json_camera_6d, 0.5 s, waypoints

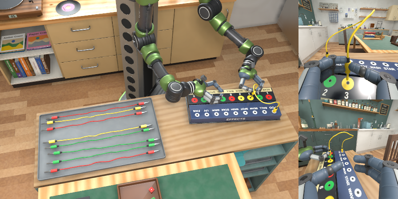R 344 -25 1382, 96 26 -4, -22 72 -66, 23, tips 0 -20 130, 12 19 130, -12 20 130. L 522 -35 1465, 14 87 -47, -99 14 -3, 3, tips 0 9 125, 12 -11 131, -12 -12 130. Base. Camera 1269, 0 -59 -81
{"right": {"position": [0.344, -0.025, 1.382], "rotation": [0.149, -0.646, -0.749, -0.222, 0.716, -0.662], "gripper": 0.023, "thumb": [0.000, -0.020, 0.130], "index": [0.012, 0.019, 0.130], "middle": [-0.012, 0.020, 0.130]}, "left": {"position": [0.522, -0.035, 1.465], "rotation": [-0.044, -0.474, -0.880, -0.989, 0.145, -0.028], "gripper": 0.003, "thumb": [0.000, 0.009, 0.125], "index": [0.012, -0.011, 0.131], "middle": [-0.012, -0.012, 0.130]}, "base": [0.000, 0.000, 0.000]}

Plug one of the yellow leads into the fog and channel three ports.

{"right": {"position": [0.345, -0.024, 1.382], "rotation": [0.149, -0.646, -0.749, -0.222, 0.716, -0.662], "gripper": 0.022, "thumb": [0.000, -0.020, 0.130], "index": [0.012, 0.019, 0.131], "middle": [-0.012, 0.020, 0.131]}, "left": {"position": [0.519, -0.026, 1.478], "rotation": [-0.044, -0.473, -0.880, -0.989, 0.145, -0.029], "gripper": 0.000, "thumb": [0.000, -0.007, 0.113], "index": [0.012, 0.006, 0.120], "middle": [-0.012, 0.005, 0.120]}, "base": [0.000, 0.000, 0.000]}
